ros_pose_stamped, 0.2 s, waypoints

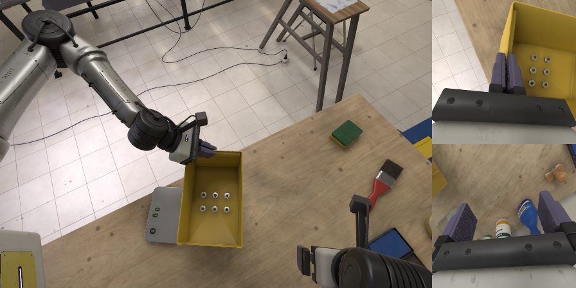R 594 -164 252, 13 8 -99, 84 -54 7, 94. L 497 173 186, 66 -37 -65, -49 -87 0, 3. Camera 430 -65 724, 16 42 -89, 89 -44 -5
right_pose: {position: {x: 0.5945, y: -0.1637, z: 0.2523}, orientation: {x: -0.875, y: -0.478, z: -0.079, w: 0.005}}
right_gripper: {position: 0.0940}
left_pose: {position: {x: 0.4970, y: 0.1733, z: 0.1861}, orientation: {x: 0.879, y: -0.231, z: 0.403, w: 0.107}}
left_gripper: {position: 0.0029}

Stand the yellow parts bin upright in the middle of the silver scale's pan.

right_pose: {position: {x: 0.5948, y: -0.1637, z: 0.2528}, orientation: {x: -0.875, y: -0.478, z: -0.080, w: 0.004}}
left_pose: {position: {x: 0.4495, y: 0.1769, z: 0.1801}, orientation: {x: 0.864, y: -0.279, z: 0.397, w: 0.133}}
left_gripper: {position: 0.0000}
